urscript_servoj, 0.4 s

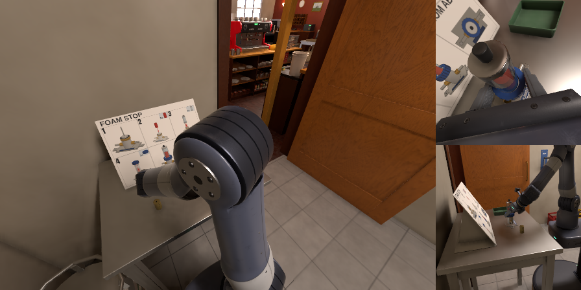R joints -30 20 109 -60 57 -65, 466 48 66, 50 -55 -67, -74 -67 0, 54. Torso joints 403. Camera 19 117 580, 70 -33 -63, -43 -91 0
servoj([-0.5239, 0.3523, 1.8963, -1.0401, 1.0001, -1.1332])
rq_move(129)
set_torso([0.403])

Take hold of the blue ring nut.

servoj([-0.4763, 0.6354, 1.4613, -0.6996, 1.5680, -0.8488])
rq_move(152)
